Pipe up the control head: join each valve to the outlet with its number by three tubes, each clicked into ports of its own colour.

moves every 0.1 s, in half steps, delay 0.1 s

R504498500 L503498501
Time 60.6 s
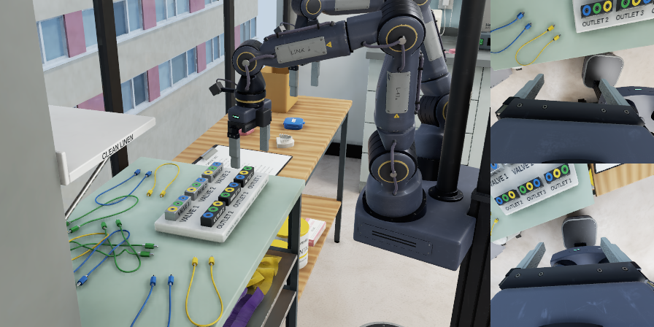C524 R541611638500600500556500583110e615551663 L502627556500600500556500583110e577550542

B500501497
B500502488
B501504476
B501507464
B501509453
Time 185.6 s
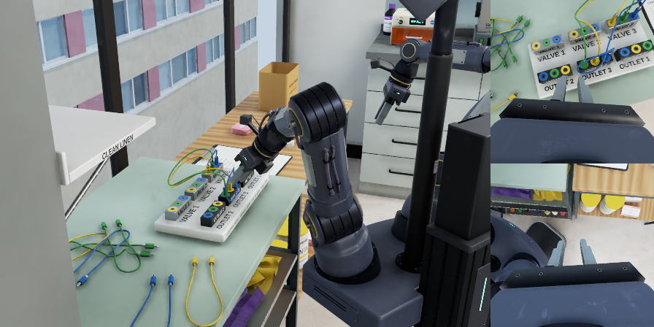C524 R601644666463593506517500598030e677586606 L493661598448580530564514575021e534584511

L479504394459516511500e522536439
L468510398454518508500
L452514405453518507500
L439516415452518505500
L428516426450518504500
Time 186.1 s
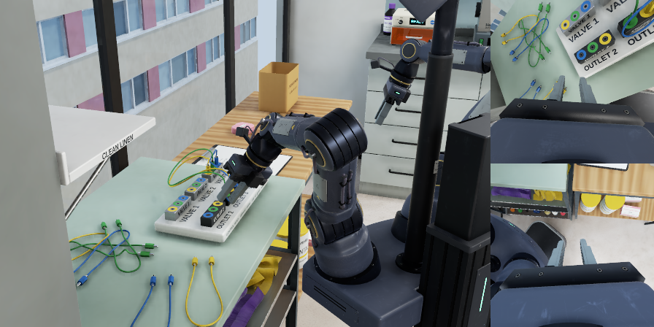C524 R601644666463593506517500598030e677586606 L485663571445583507573544552028e540592496

L420516438449520502500
L410518451447520498500
L408518461449520497500
L406518466450520495500
L403518465449520491500
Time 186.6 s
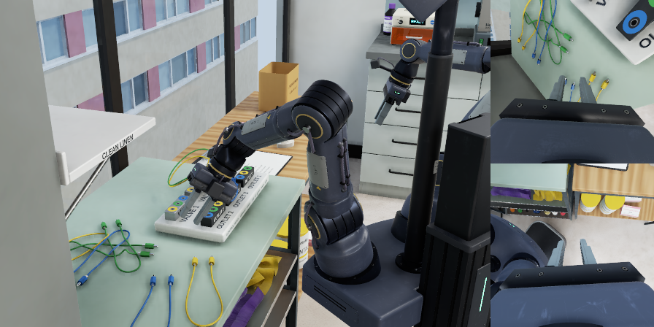C524 R601644666463593507517500598030e677586606 L462668556445581479581558512028e536583511

L406518466450518489500
L403518465449518487500
L404518467453516485500
L401518465452516483500
L398518464456516482500
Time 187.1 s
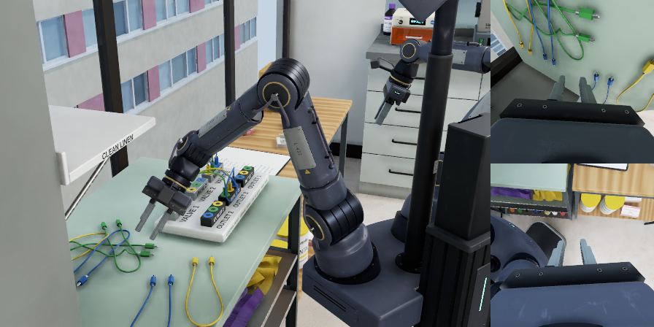C524 R600644666463593507517500598030e677586606 L436673547450572452587543474028e520580543

L398518464457514481500
L398520463459512480500
L393522462464510480500
L398520464469508483500
L406518466474508485500
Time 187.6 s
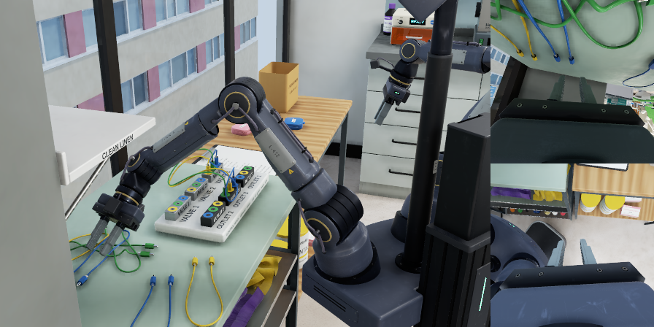C524 R600644666463593506517500598030e677586606 L409678538457560433588512454028e498594565

L425514471483506490500
L446510479490502496500
L471506488
L490502496498502501500
L497498499500502500500
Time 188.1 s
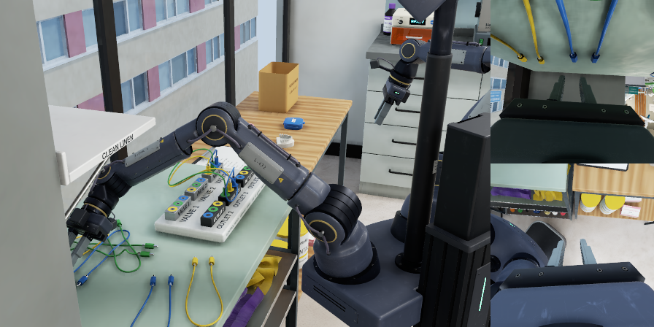C524 R600644666463593506517500598030e677586606 L394682532459555427587500451028e485610568

hold
hold
L504512505500492500500
L508524510500482500500
L506532510500478500500
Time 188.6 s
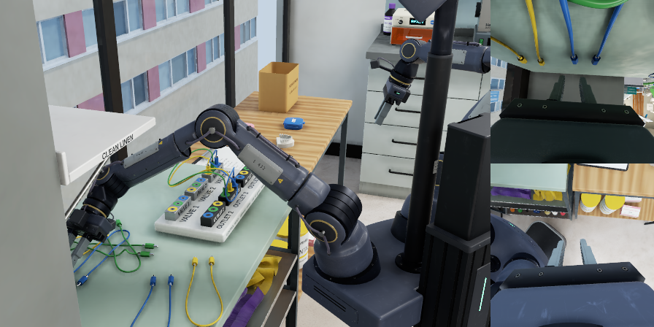C524 R600644666463593506517500598030e677586606 L394683533462555425589500455028e484611568

L507532506499478503500
L505532502499484503500
L503528501
L502516499
hold
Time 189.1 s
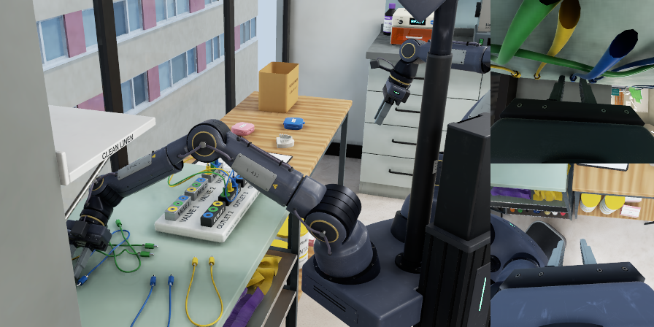C524 R600644666463593506517500598030e677586606 L394692535472554421594500467028e479622572

L502500499502500499500
L502500499502500499472
hold
hold
hold
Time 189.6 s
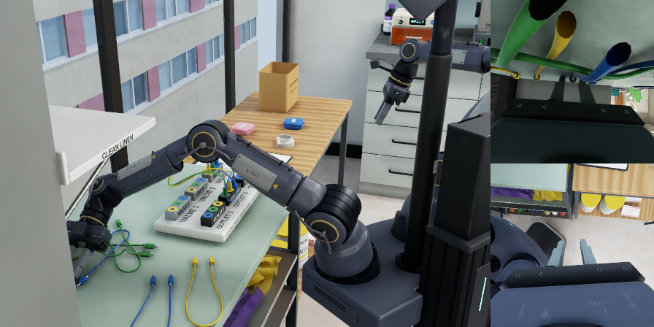C524 R600644666463593506517500598030e677586606 L395692534473554421595500467018e479622572

hold
hold
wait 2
L500478500501500502500
L500454500504500505500
L503430501510498513500
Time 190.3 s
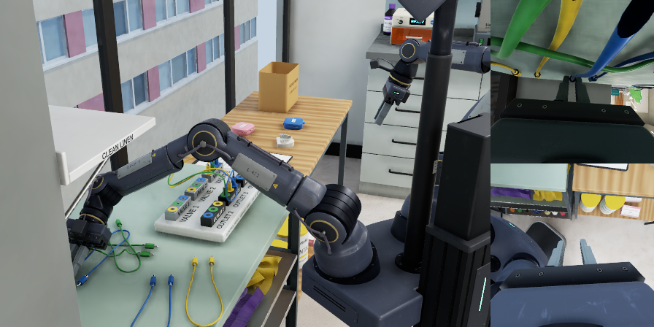C524 R600644666463593506517500598030e677586606 L394689535472555421594501467012e479621572

L505418502518494523500
L506408510526492532500
L507410517532490534500
L508410525535488537500
L512416528538486538500
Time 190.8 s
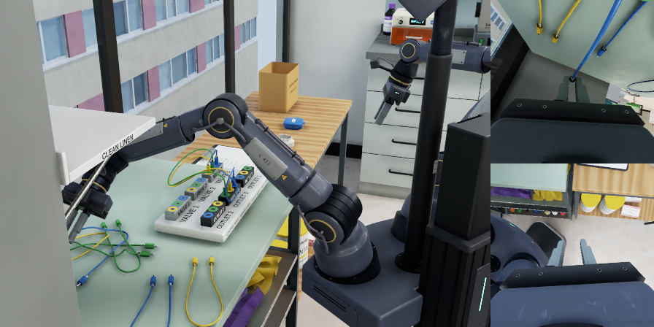C524 R600644666463593506517500598030e677586606 L395666538462563432592532478012e489604566

L512424530538484538500
L512428534538482538500
L512432538537482537500
L512434540537480537500
L512436538539480536500
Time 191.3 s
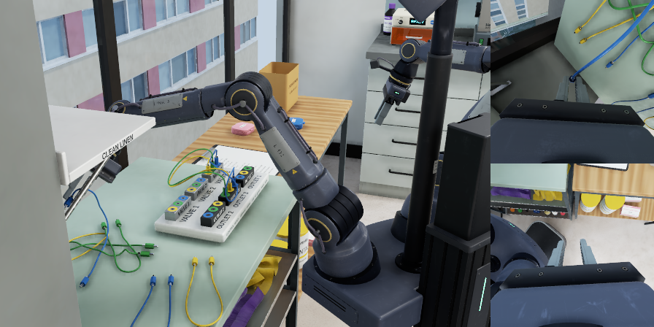C524 R600644666463593506517500598030e677586606 L398647547447567448575566509012e502590559

L512436538538480534500
L512436540541480531500
L512436540543480530500
L512436538546484526500
L514432540549486523500
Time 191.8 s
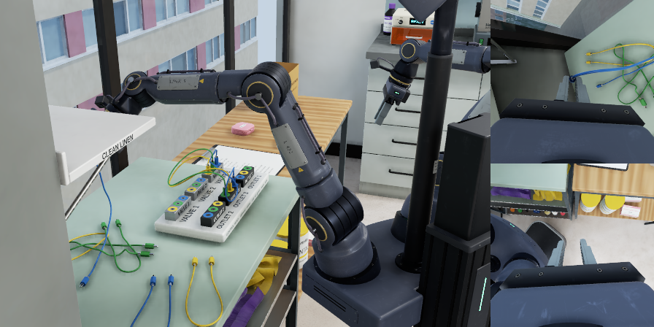C524 R600644666463593506517500598030e677586606 L401630559435567463548573549012e511584554

L515432537553486519500
L514432540556488515500
L515428541559490512500
L517426541560492508500
L518422542560494503500
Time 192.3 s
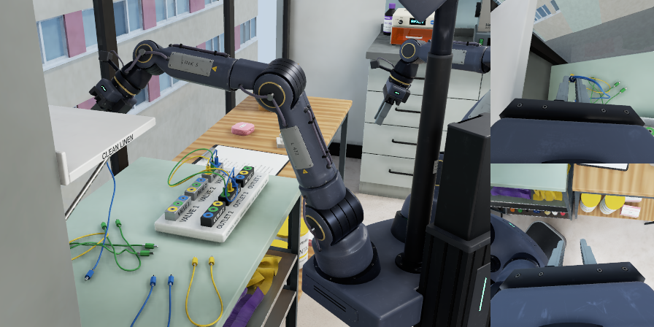C524 R600644666463593506517500598030e677586606 L405611570428569491530543585012e518580545

L518420544558496499500
L518426542547498498500
L517434536533500497500
L513442531521500498500
L510458524510502498500
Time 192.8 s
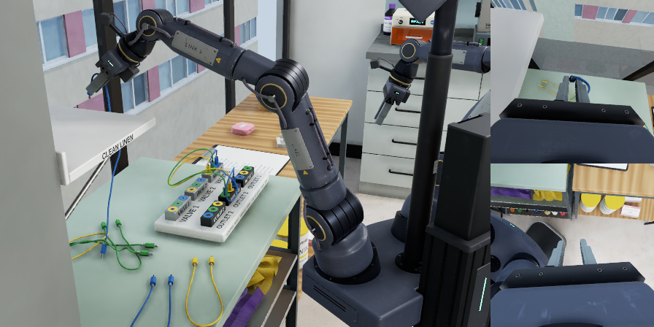C524 R600644666463593506517500598030e677586606 L409591581428567519527502596012e519580542

L506476515
L503490503
L502496499
hold
hold
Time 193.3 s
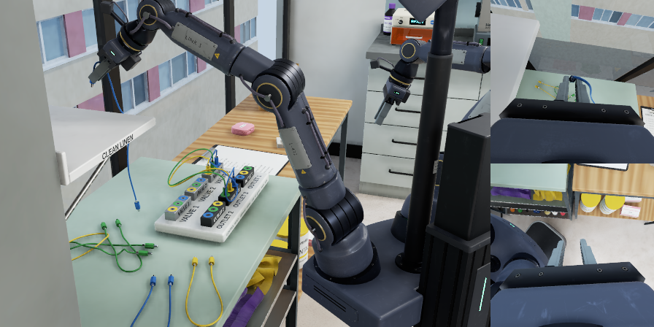C524 R600644666463593506517500598030e677586606 L410587584429567521528500596012e517581545

hold
hold
hold
L504498498
hold
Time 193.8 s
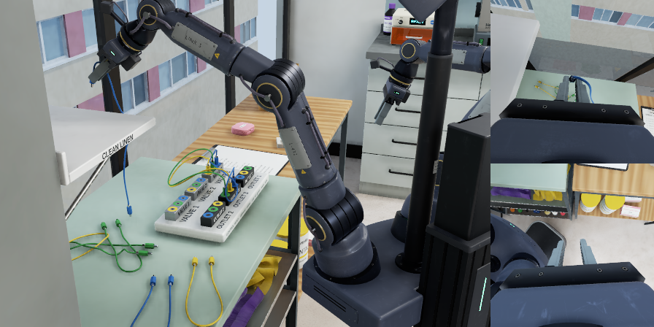C524 R600644666463593506517500598030e677586606 L410587584429567521528500596012e517581545

hold
hold
hold
hold
hold
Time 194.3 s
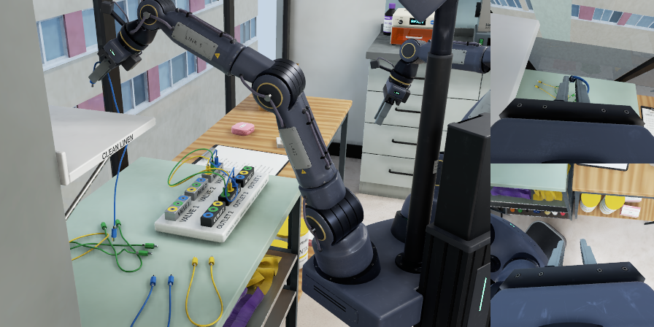C524 R600644666463593506517500598030e677586606 L410587584429567521528500596012e518581545

hold
hold
hold
hold
hold
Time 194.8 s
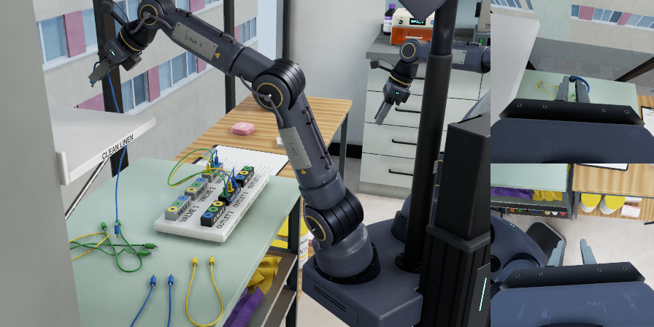C524 R600644666463593506517500598030e677586606 L410587584429567521528500596012e517581545

hold
hold
hold
hold
hold
